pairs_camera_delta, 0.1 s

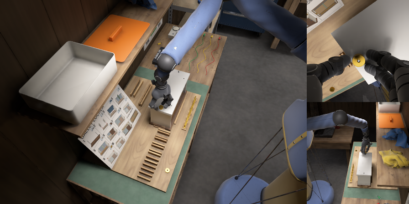R 43 24 1366, 1 61 79, 86 -41 31, 28, tips 0 -26 176, 15 25 178, -15 25 178. Base. Camera 1332, -1 -61 -79

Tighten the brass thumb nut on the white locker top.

position x=+1 y=+1 z=+0 rotation rx=-0.3 ry=-16.1 rz=-21.0 grip=+1 thumb thumb_x=+0 thumb_y=+1 thumb_z=+0 index index_x=+0 index_y=+0 index_z=+0 middle middle_x=+0 middle_y=-1 middle_z=+0 | base forward=+0 left=+0 turn_left=+0.0
